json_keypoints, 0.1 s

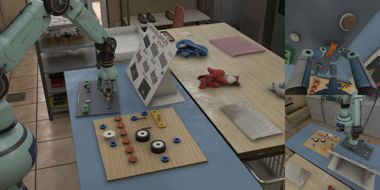R 456 306 891, -1 1 -100, 99 -15 -1, 7, tips 0 -17 146, 5 7 144, -5 7 143. Base. Camera 260 -1212 1685, 20 86 -47, 97 -25 -4
{"arm": {"points": [457.0, 304.6, 1010.6, 443.0, 307.5, 890.7, 469.6, 303.5, 890.5], "thumb": [0.0, -17.2, 145.7], "index": [5.4, 6.7, 143.6], "middle": [-5.4, 6.8, 143.2]}, "base": [0.0, 0.0, 0.000]}

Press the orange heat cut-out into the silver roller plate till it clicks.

{"arm": {"points": [457.0, 304.6, 1005.7, 438.3, 308.2, 885.8, 474.4, 302.9, 885.6], "thumb": [0.0, 7.8, 130.7], "index": [-18.4, -10.4, 122.7], "middle": [17.1, -10.4, 123.1]}, "base": [-0.1, 0.0, 0.000]}
